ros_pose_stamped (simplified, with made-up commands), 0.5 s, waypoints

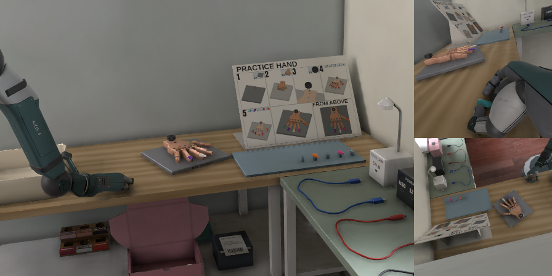R 537 434 2, 13 82 -56, 99 -14 3, 13, tips 18 27 106, 18 67 107, 6 44 75. Base. Camera 596 -935 591, 15 93 -32, 98 -18 -6
pose: {position: {x: 0.5372, y: 0.4339, z: 0.0017}, orientation: {x: -0.663, y: -0.584, z: -0.361, w: 0.297}}
gripper: {position: 0.0132}
thumb: {thumb_x: 0.0175, thumb_y: 0.0272, thumb_z: 0.1061}
index: {index_x: 0.0176, index_y: 0.0668, index_z: 0.1075}
middle: {middle_x: 0.0056, middle_y: 0.0441, middle_z: 0.0748}
base: {forward: 0.0000, left: 0.0000, turn_left: 0.000}

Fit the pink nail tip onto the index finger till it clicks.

pose: {position: {x: 0.5478, y: 0.4307, z: 0.0402}, orientation: {x: -0.668, y: -0.592, z: -0.352, w: 0.282}}
gripper: {position: 0.0128}
thumb: {thumb_x: 0.0174, thumb_y: 0.0271, thumb_z: 0.1060}
index: {index_x: 0.0180, index_y: 0.0671, index_z: 0.1080}
middle: {middle_x: 0.0066, middle_y: 0.0431, middle_z: 0.0748}
base: {forward: -0.0002, left: 0.0000, turn_left: 0.000}
